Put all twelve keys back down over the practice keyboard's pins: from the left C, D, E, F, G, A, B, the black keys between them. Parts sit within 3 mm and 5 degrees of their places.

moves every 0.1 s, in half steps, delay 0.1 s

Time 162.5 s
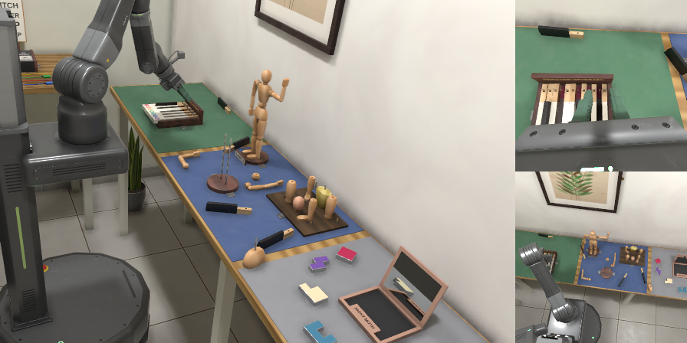C529 R458671691559577524551487415028e418539646

R556478403492502509500
R555480405496506514500
R554480406499508516500
R556480408503510518500
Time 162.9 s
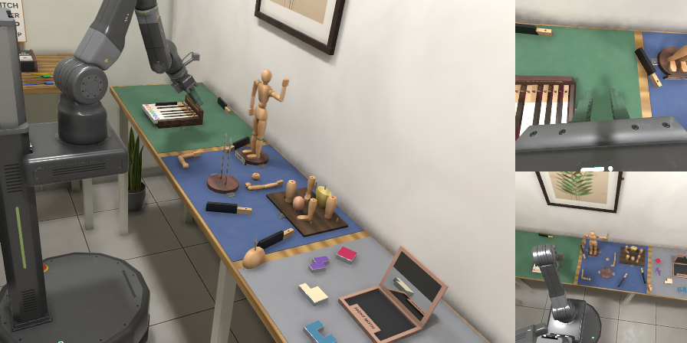C529 R470667671553583519550488414028e424533628

R558478409506510520500
R559478410508510521500
R559478410509510520500
R556480410508508517500
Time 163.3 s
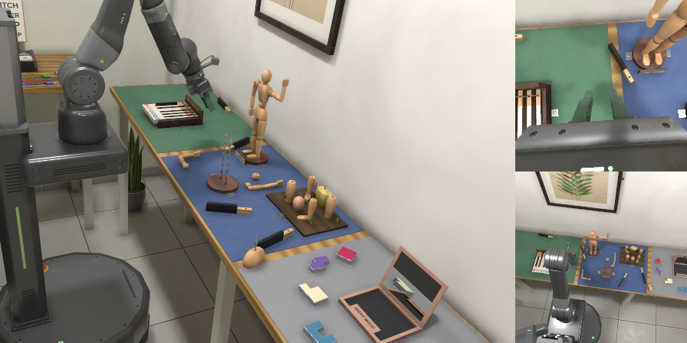C529 R483662652541589520545499411028e426529611

R555482409508506514500
R552486405505504510500
R549488403502500508500
R544494400500496507500
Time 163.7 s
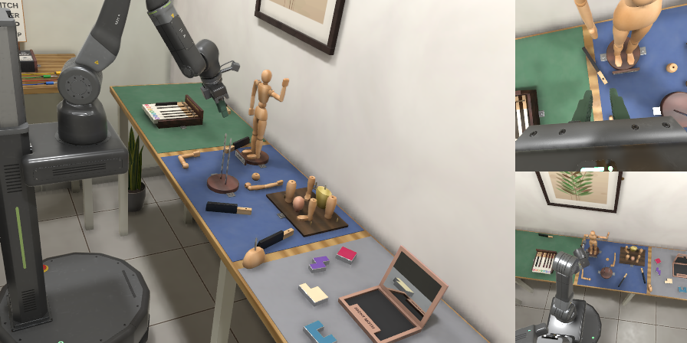C529 R493659635534591523542508409028e428529601

R542498399500496504500
R542502399498494503500
R542506399496492502500
R542510399497490501500
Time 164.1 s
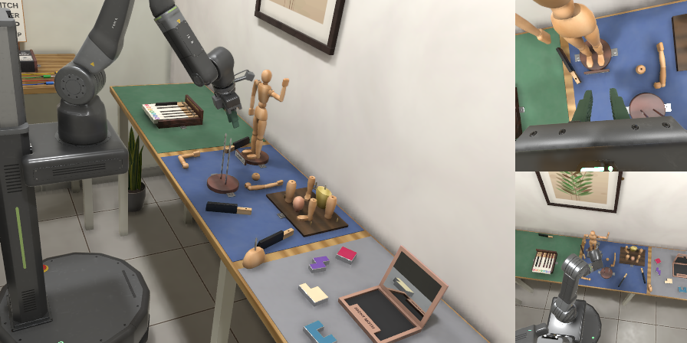C529 R504658611528593525545510411028e434532588

R543514402498490499500
R545514403498492499500
R545516403497492498500
R545518403498490496500
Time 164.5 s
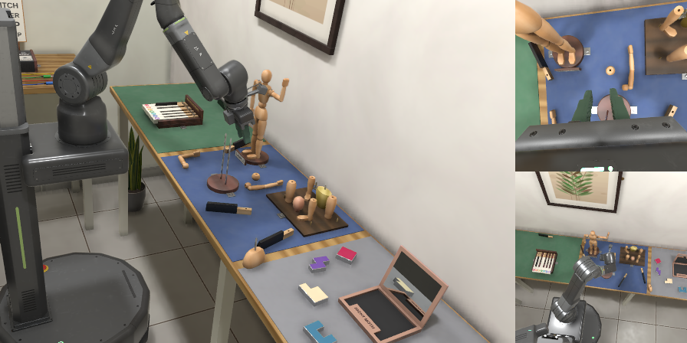C529 R514661589527593526551509415028e441537576

R546520404500490496500
R546520404500492496500
R546522404502492494500
R544522405502492494500
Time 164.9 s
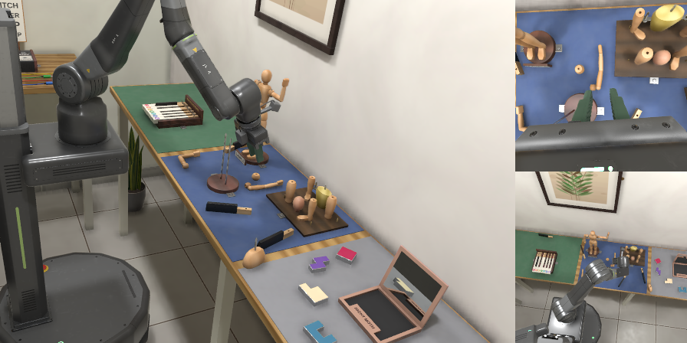C529 R524666568527592528558508419028e448546563

R544524405503494492500
R541526405501494491500
R537528403502492489500
R533530403502492489500
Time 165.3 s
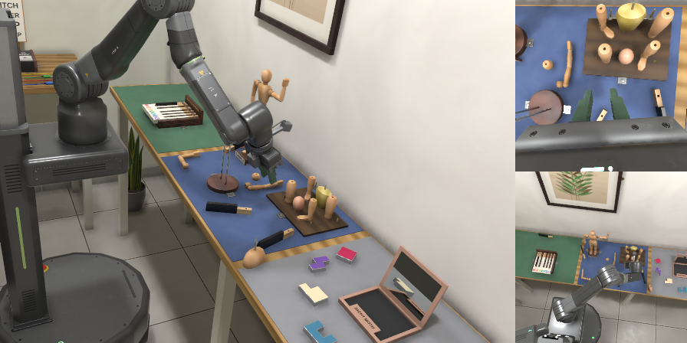C529 R532671550530590531562506422028e452554554

R531532402502494489500
R527536404502494489500
R524538406503494488500
R515536427502496489500
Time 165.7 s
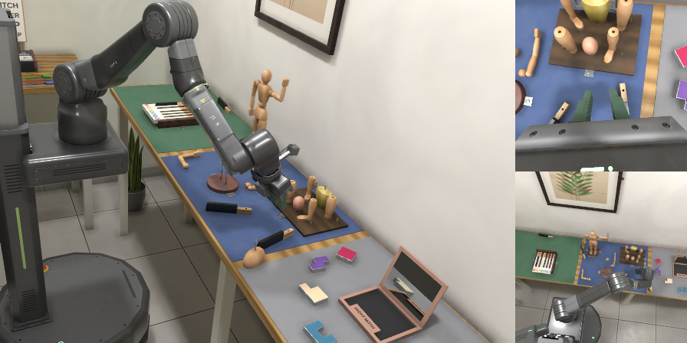C529 R540679526536587535567503426028e457571536

R508528453500496493500
R503514481
hold
hold
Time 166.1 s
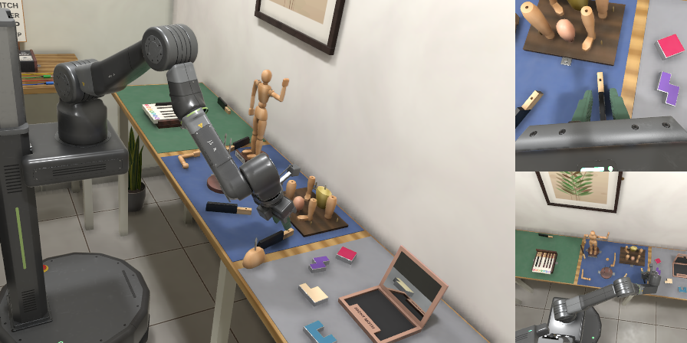C529 R542684517538585537569500427028e458577532

hold
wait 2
R498498503
R497498505
hold
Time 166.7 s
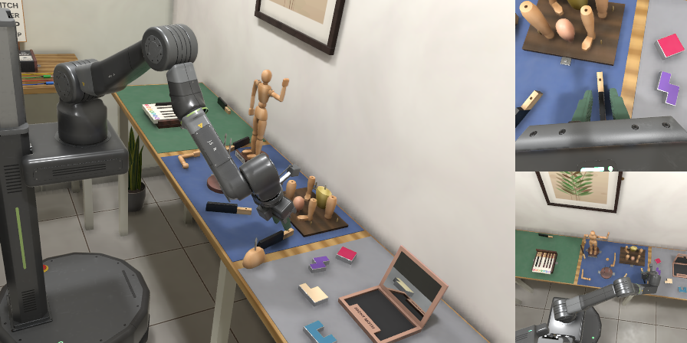C529 R542684518538585536569500427028e458577532

hold
hold
R497510501
R496524500
R497532498
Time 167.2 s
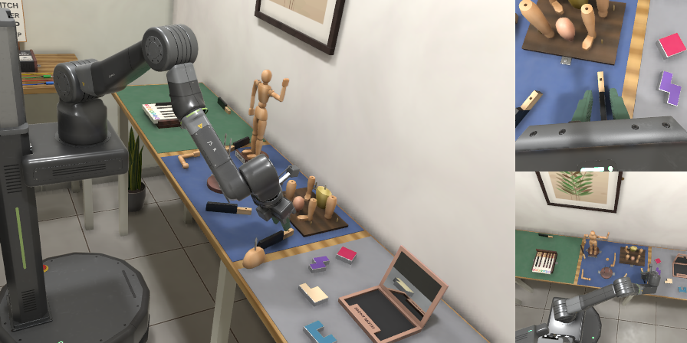C529 R541687518538585536569500427028e458578532

R498530499
R499520502
R499510502
hold
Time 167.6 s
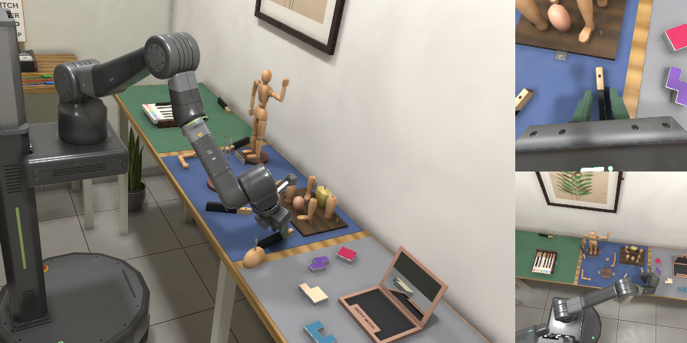C529 R541692518538585536569500427028e459581531

hold
R497498501500500500472
hold
hold
hold
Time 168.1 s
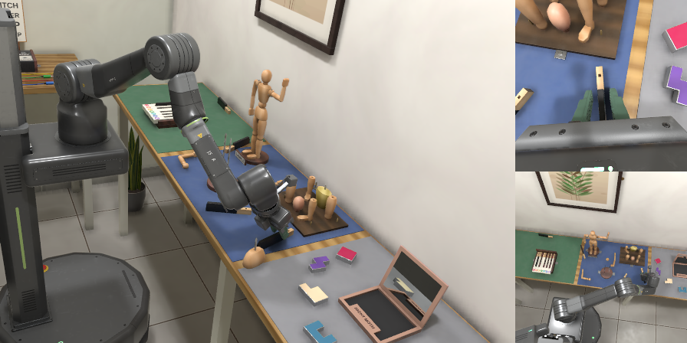C529 R541692518538585536569500427011e459581531

R499498502
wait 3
R499486502
R500472504
R500452519500502500500
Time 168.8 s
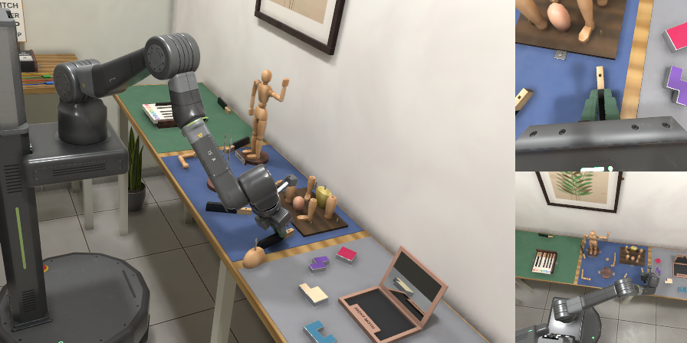C529 R541690518538585536569500427010e459580531

R504438538500504500500
R507428561499506502500
R506428577499506502500
R501430585499506502500
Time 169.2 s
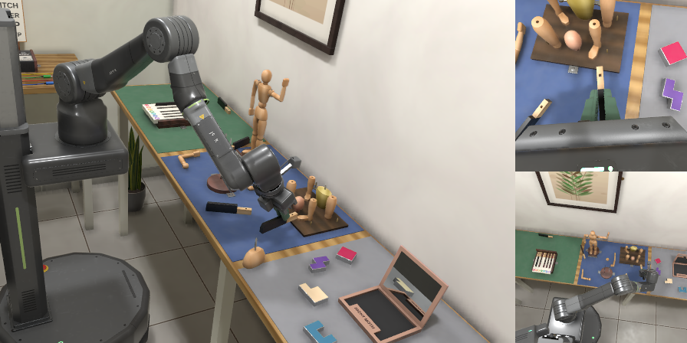C529 R542679525539585535567500425010e457571537

R497434588499506502500
R493438590500506500500
R488442594500508500500
R483446595500508500500
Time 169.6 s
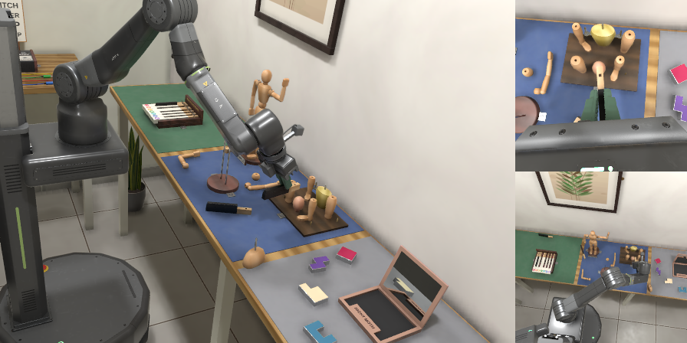C529 R542664546540586532562500422010e452553554

R477448597500508500500
R471450595502506501500
R465454594502506501500
R459458592502506501500
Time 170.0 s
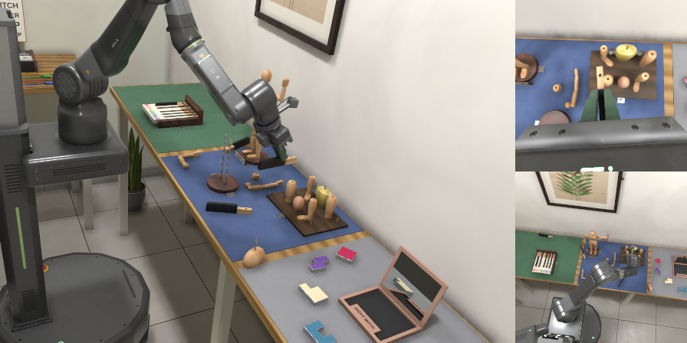C529 R537653566541586530558501418010e445542568

R453460593503508499500
R449464593503508499500
R444468590503506499500
R440472588502506501500
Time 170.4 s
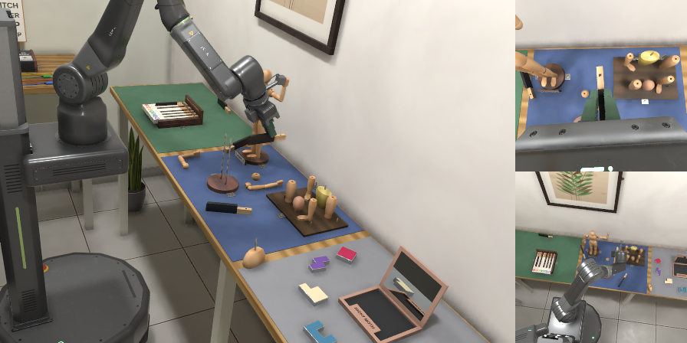C529 R529646584543585529553502415010e437535577

R436476587503506502500
R430482586504506500500
R428488585506504502500
R427496586505504503500
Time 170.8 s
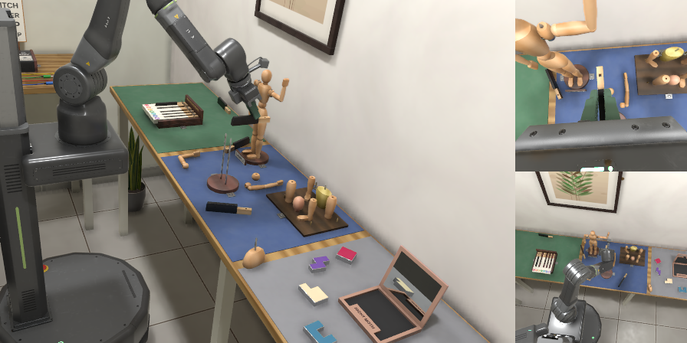C529 R514641604544585529549504413010e422527588

R428504587
R431512587502502504500
R436518587501500503500
R441524590
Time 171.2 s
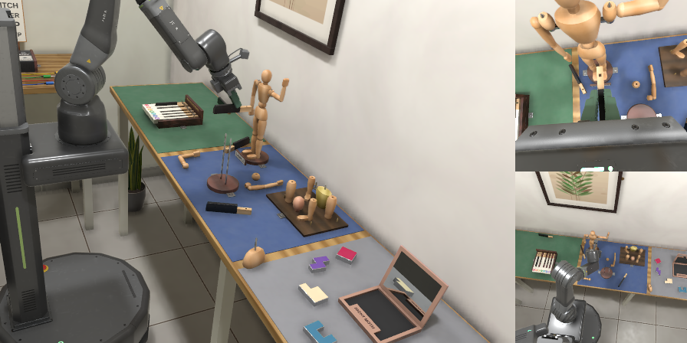C529 R499643623543585530547507412010e415524596

R442526591496498500500
R445526591492498497500
R446524589492496495500
R443524587491496492500
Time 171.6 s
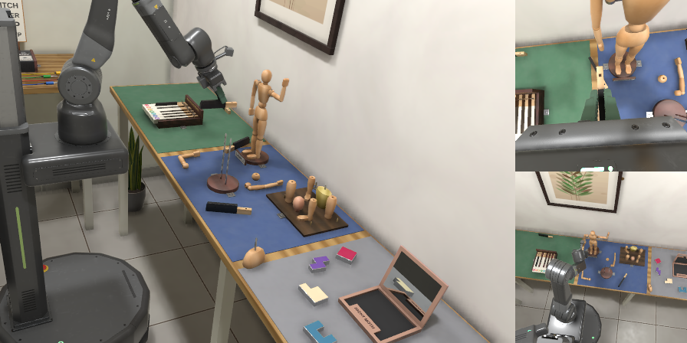C529 R488649642544586526548502412010e415525605

R440522588490496489500
R440520588493496489500
R440518588493496489500
R442518589495498490500
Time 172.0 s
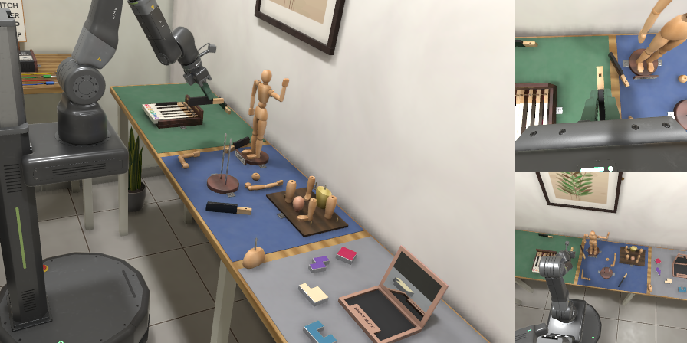C529 R476654661550584522550493414010e414526617

R441520590496498491500
R444522590500498493500
R445524591503500495500
R448530590
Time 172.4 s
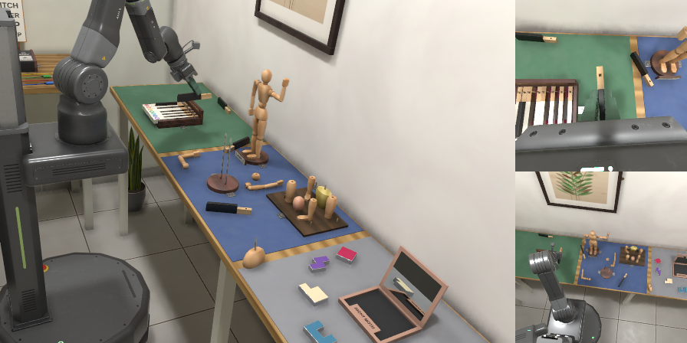C529 R463658680555581520550487415010e411531634

R448536590505502503500
R447540587507502507500
R448544586506504509500
R451550582507504511500
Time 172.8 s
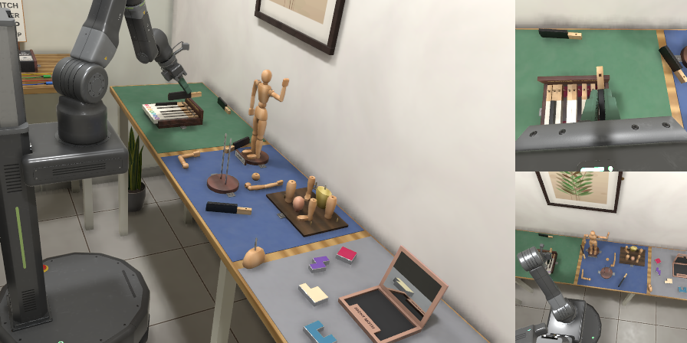C529 R453667699553582522549492413010e407539651

R451554578507504511500
R463546555506502509500
R475534532505502508500
R491520511
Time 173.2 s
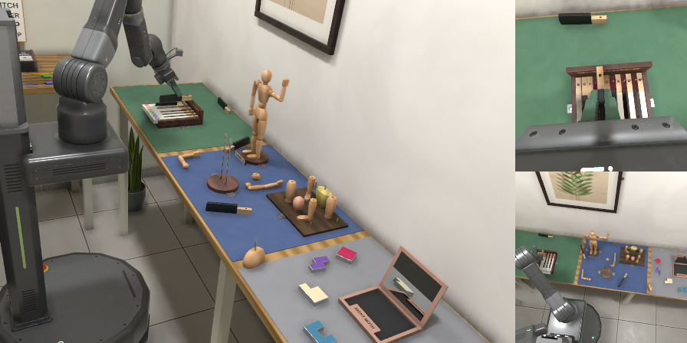C529 R444677714548584524547499411010e405547663

R497512501
R499504497
hold
hold
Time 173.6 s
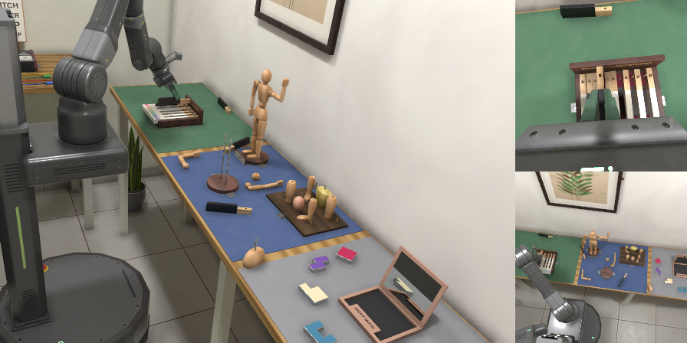C529 R443680715547585524546500411010e406548664

hold
hold
R500498496
R502498494
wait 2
